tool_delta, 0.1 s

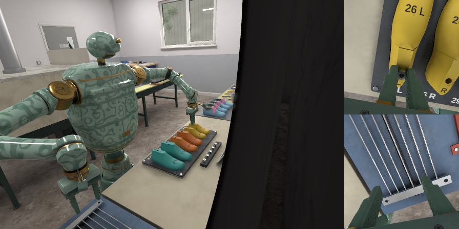R -317 484 455, 0 100 0, -65 0 -76, 60. L 118 544 1200, 0 100 -1, -52 0 -85, 13. Base. Camera 625, -2 37 93, 100 6 0

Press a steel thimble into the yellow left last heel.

R500500499 L499501499500500500487 B500500500
